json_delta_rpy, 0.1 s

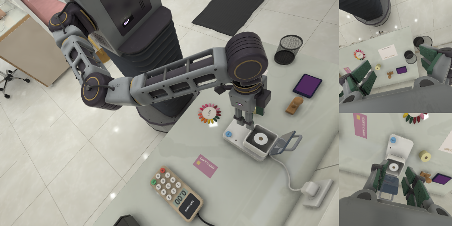R 750 -130 203, 21 -1 -98, 0 100 -1, 46. L 556 222 358, 0 0 -100, 0 100 0, 112. Camera 805 -370 718, -47 18 -87, 73 63 -26

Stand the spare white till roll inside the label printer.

{"right": {"position": {"x": -4.0, "y": -0.2, "z": 4.1}}}
